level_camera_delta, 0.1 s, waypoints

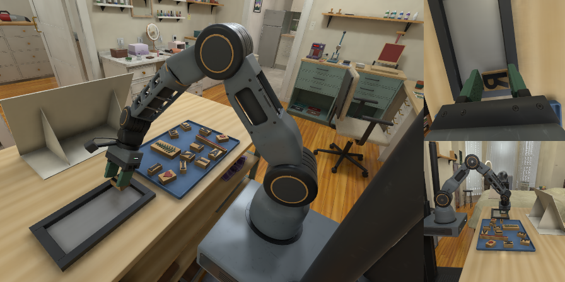R -255 457 454, -28 87 -41, -83 0 56, 49. Base. Camera 1351, 4 55 83, 100 -8 0

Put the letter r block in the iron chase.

R500504500498501500490 B500500500
